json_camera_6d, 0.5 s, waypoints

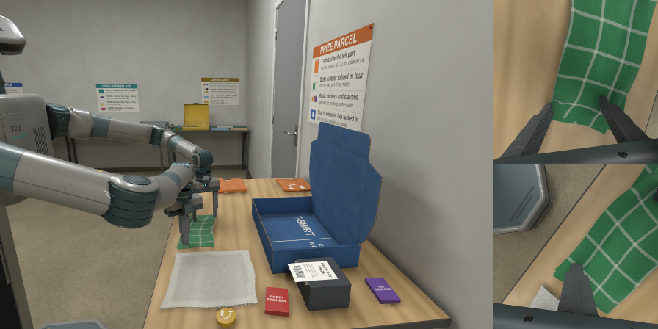R -225 278 994, -1 97 26, 79 -15 59, 0. L -183 226 1190, -1 97 26, -90 11 -42, 82. Base. Camera 1302, 1 -97 -26
{"right": {"position": [-0.225, 0.278, 0.994], "rotation": [-0.609, -0.214, 0.764, 0.793, -0.147, 0.592], "gripper": 0.000}, "left": {"position": [-0.183, 0.226, 1.190], "rotation": [0.434, 0.238, -0.869, -0.901, 0.109, -0.420], "gripper": 0.082}, "base": [0.000, 0.000, 0.000]}

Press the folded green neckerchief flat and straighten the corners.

{"right": {"position": [-0.222, 0.248, 0.979], "rotation": [-0.608, -0.216, 0.764, 0.794, -0.149, 0.590], "gripper": 0.015}, "left": {"position": [-0.182, 0.197, 1.177], "rotation": [0.440, 0.236, -0.866, -0.898, 0.105, -0.428], "gripper": 0.079}, "base": [0.000, 0.000, 0.000]}
